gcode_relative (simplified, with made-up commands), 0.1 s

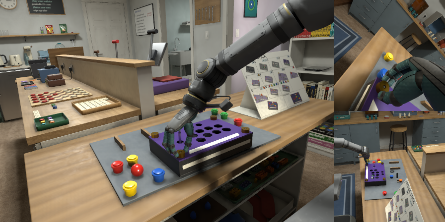R 420 226 81, 0 -1 -100, 15 99 -1, 19, tips 11 23 104, 20 54 106, 6 54 105. Base. Camera 1 498 358, 82 -47 -31, -51 -86 -6

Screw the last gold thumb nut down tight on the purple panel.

G91 G1 X0.0 Y0.0 Z0.0 A-0.6 B0.1 C-8.0 S3.4
